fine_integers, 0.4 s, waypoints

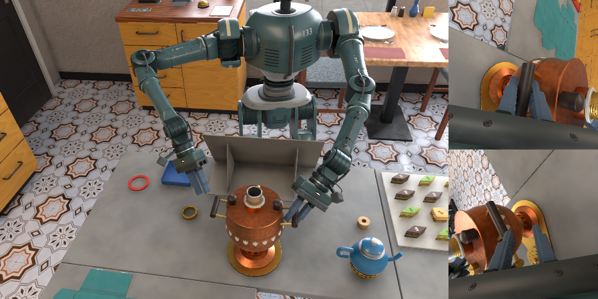R 549 -353 220, 57 31 -77, -47 -64 -61, 30. L 680 -100 198, 37 -65 -66, -22 -75 62, 18. Base. Camera 1317 -303 1024, -76 3 -64, 8 100 -5
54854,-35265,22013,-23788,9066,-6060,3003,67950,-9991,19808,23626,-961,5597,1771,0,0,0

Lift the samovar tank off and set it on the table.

56481,-34150,24879,-23989,5773,-7973,3003,67951,-10010,19803,23625,-986,5633,0,-7,-12,-1
